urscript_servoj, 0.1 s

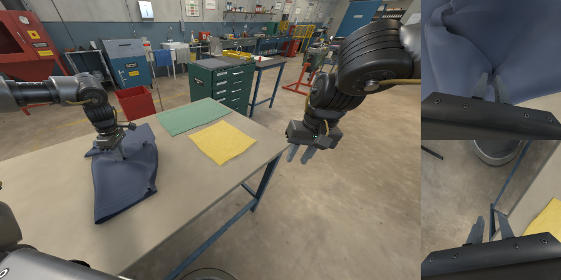R joints 131 24 -115 112 -70 32 -4, 476 -182 971, 0 0 -100, 1 100 0, 30. L joints 126 57 -135 100 -77 21 53, 461 480 851, -10 -3 -99, -95 -28 10, 17. Torso joints 587. Base. Head 12 40. Camera 133 18 1293, 75 16 -64, 21 -98 0
servoj([2.2869, 0.4233, -2.0050, 1.9522, -1.2208, 0.5535, -0.0765]) # right
rq_move(185) # right
servoj([2.1965, 0.9869, -2.3536, 1.7380, -1.3430, 0.3691, 0.9288]) # left
rq_move(216) # left
set_torso([0.587])
set_base([0.000, 0.000, 0.0000])
set_head([0.2086, 0.6981])

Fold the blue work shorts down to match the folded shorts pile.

servoj([2.2899, 0.4220, -2.0044, 1.9494, -1.2227, 0.5577, -0.0784]) # right
servoj([2.2216, 0.9788, -2.3765, 1.7380, -1.3381, 0.3849, 0.9277]) # left
set_torso([0.586])
set_base([0.000, 0.000, -0.0001])
set_head([0.2107, 0.6978])
